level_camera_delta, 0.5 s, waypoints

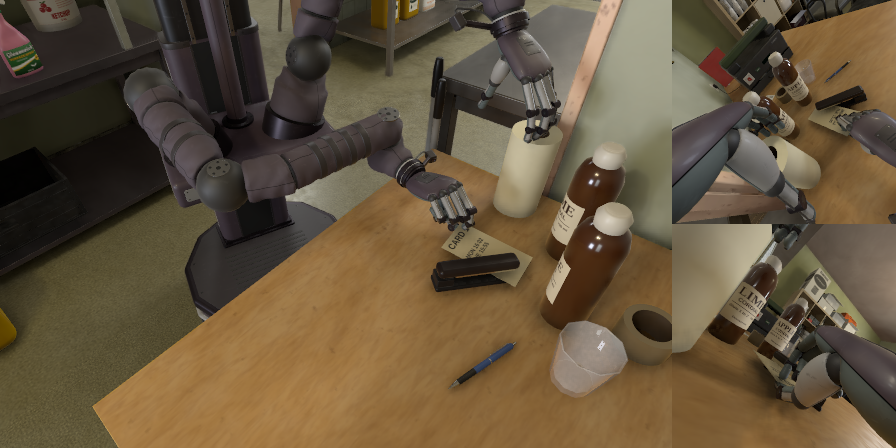R 232 624 617, 43 70 -57, 38 -72 -58, 0, tips 13 40 136, 17 48 123, 7 35 80, -9 32 70, -22 32 63. L 304 437 734, 0 100 0, -43 0 90, 114, tips 15 24 137, 21 -109 141, 4 -109 141, -13 -110 136, -28 -111 118. Camera 648, -3 69 72, 100 5 0

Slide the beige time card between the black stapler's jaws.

R517508462500503500501t501507497i500498499m500499500r500500500l500500500 L500500500500500500500
